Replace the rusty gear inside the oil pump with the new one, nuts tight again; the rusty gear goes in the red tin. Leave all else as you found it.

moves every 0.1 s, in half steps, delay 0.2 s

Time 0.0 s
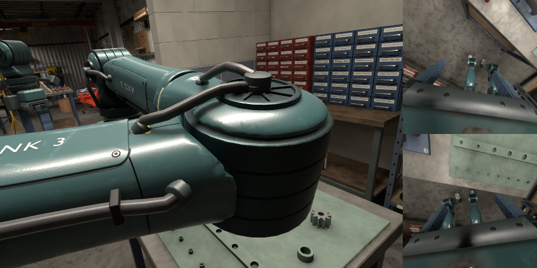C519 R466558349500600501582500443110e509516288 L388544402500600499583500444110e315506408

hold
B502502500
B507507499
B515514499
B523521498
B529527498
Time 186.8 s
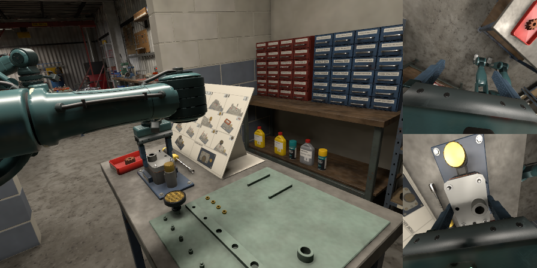C519 R457582427499600501415500447076e492518359 L356544456500600499582500442110e284510445

hold
hold
R500494500
R500484500
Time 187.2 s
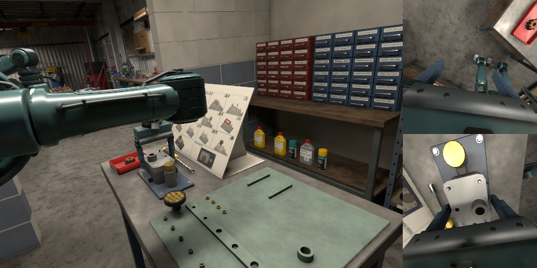C519 R457582427499600500415499447092e491518359 L356544456500600499582500442110e284510445

R500470500
R502454498
R510450490500500498460
R523458475500500498460
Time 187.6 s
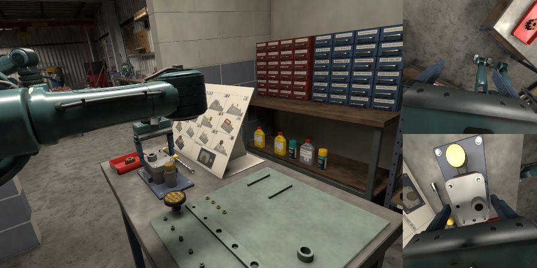C519 R457578427499600501415500447092e492517359 L356544456500600499582500442110e284510445

R541472457500500500460
R559490441498500502460
R570502430498500500460
R572508426500500500460
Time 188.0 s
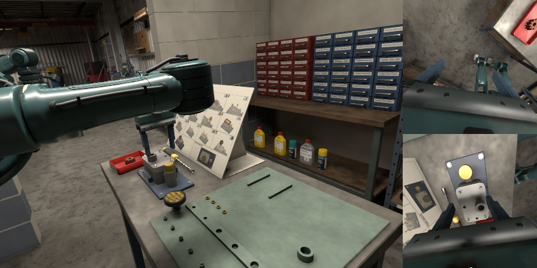C519 R464570420500600501415500447067e495513353 L356544456500600499582500442110e284510445

R572514426500500500468
R570526428
R566540432e512508424
R563552437
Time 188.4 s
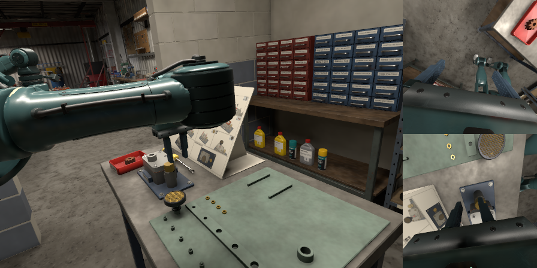C519 R479572405500600501415500447031e502514335 L356544456500600499582500442110e284510445

R559556443
R551556449
R537546461
R521532477
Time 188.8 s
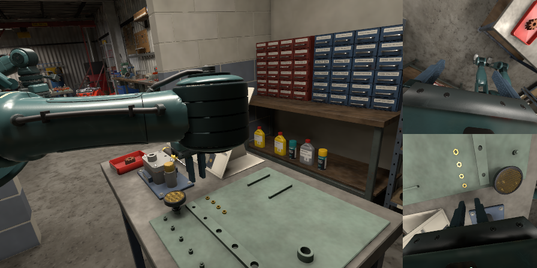C519 R492583392500600500415500447022e503517320 L356544456500600499582500442110e284510445

R510518492
hold
hold
hold
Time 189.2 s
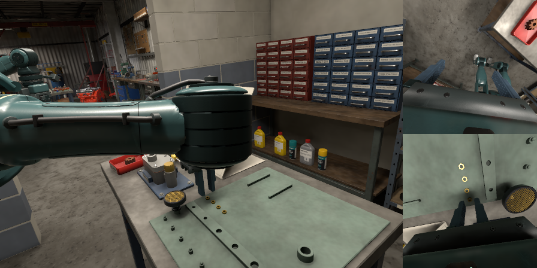C519 R496589388500600500415500447022e503519314 L356544456500600499582500442110e284510445

R500506500
R500514500
R500522500
R500524500
R500520500
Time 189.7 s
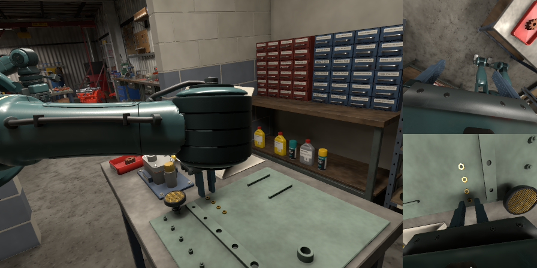C519 R496591388500600500415500447022e503520315 L356544456500600499582500442110e284510445

R500512500
hold
R500502500
R500502500500500500478
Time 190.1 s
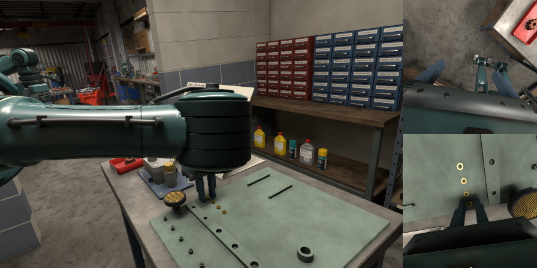C519 R496594388500600500415500447022e503521315 L356544456500600499582500442110e284510445

hold
hold
hold
hold
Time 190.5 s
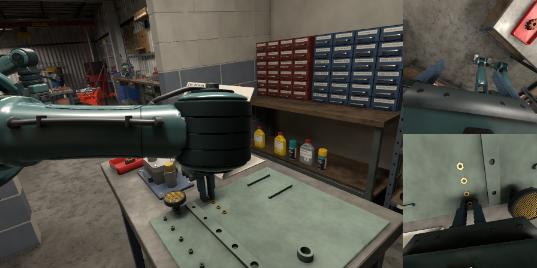C519 R496594388500600500415500447010e503521315 L356544456500600499582500442110e284510445

hold
R500492500
R496478502500494500500
R484456514500472500500
R471440527500448500500
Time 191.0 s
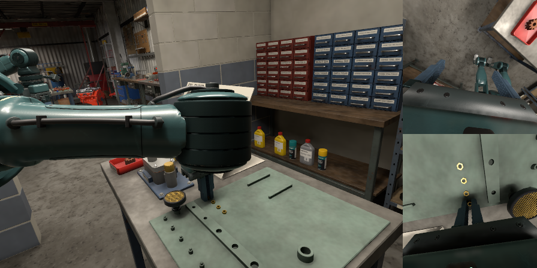C519 R496593388500600500416500446009e503521315 L356544456500600499582500442110e284510445

R453432545500418500500e501472542 Le500502500
R441432555500394500500e499470560
R433436562500382500500e496476572
R430444566500382500500e490480578
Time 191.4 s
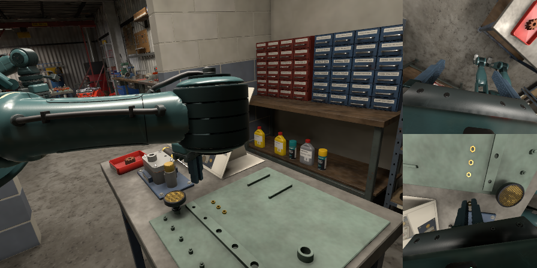C519 R489581395500600501448501415009e503517320 L356544456500600499582500442110e284510445

R426462570500382500500e484484586
R424478572500382500500e478488589
R422490574500384500500 Le498496498
R420494576500384500500
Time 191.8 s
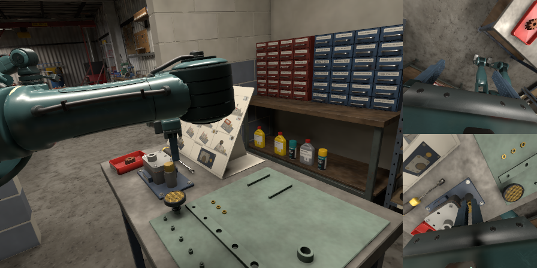C519 R474571409500600500531500405009e501512336 L356544456500600499582500442110e285510445

R418494576500384500500
R420498574500386500500
R428502568502396502500
R439508557502412502500
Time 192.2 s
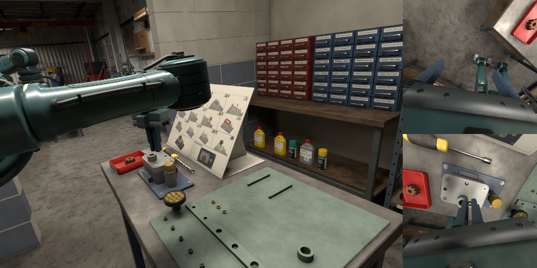C519 R456569425500600500592500460009e494511356 L356544456500600499582500442110e284510445

R463512535502444500500
R482512516502472500500
R494508506
R500504502500498500500
